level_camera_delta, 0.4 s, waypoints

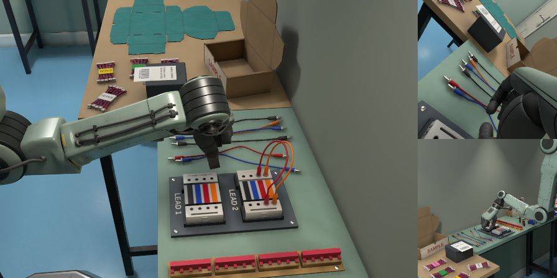R 16 585 651, 20 98 2, -5 -1 100, 6, tips 22 38 129, 24 75 131, 8 52 89, -13 49 79. Base. Camera 633, 0 64 77, 100 -1 0

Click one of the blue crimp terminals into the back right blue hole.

R464509525497502555500t500500500i500500500m500500500r500500500 B500500500
